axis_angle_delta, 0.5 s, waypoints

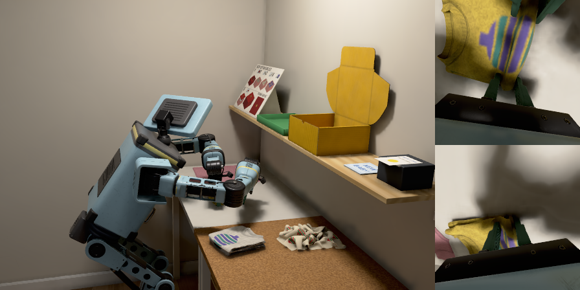R 535 -55 819, -12 23 -97, -1 -97 -23, 29. L 411 -51 819, 17 23 -96, 1 -97 -23, 30. Base. Camera -93 -1961 1636, 24 94 -25, 97 -25 1

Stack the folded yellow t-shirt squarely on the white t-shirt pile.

right position: 0.0 0.5 -0.1; rotation: 0.99 0.00 -0.11 7.2; gripper: 2.0
left position: 0.0 0.5 -0.1; rotation: 1.00 -0.04 0.09 7.2; gripper: 2.0
base: 0.0 0.0 0.0
